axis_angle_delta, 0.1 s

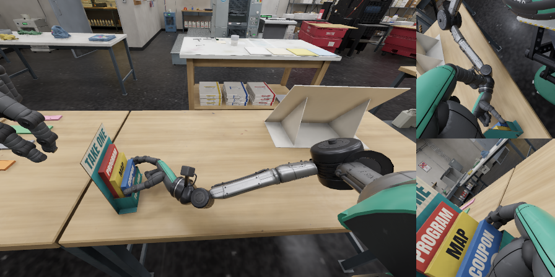R 467 49 88, 22 97 -8, 97 -22 0, 93, tips 16 -7 124, 23 101 125, 6 101 125, -11 43 56, -22 42 51. L 352 155 342, 4 4 -100, 37 93 5, 96, tips 16 13 123, 23 -104 125, 6 -106 125, -10 -40 66, -22 -39 60. Base. Camera 115 -33 492, 69 -31 -66, -38 -92 3

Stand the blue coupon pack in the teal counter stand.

right position: 0.0 0.0 -0.2; rotation: -0.94 -0.34 -0.01 0.4; gripper: 8.7; thumb: 0.0 -0.1 0.0; index: 0.0 0.1 0.0; middle: 0.0 0.1 0.0; ring: 0.0 0.0 0.0; little: 0.1 -0.1 0.1
left position: 0.0 0.0 0.0; gripper: 9.6; thumb: 0.0 0.0 0.0; index: 0.0 -0.2 -0.1; middle: 0.0 0.0 0.0; ring: 0.0 0.0 0.0; little: 0.0 0.0 0.0
base: 0.0 0.0 0.0
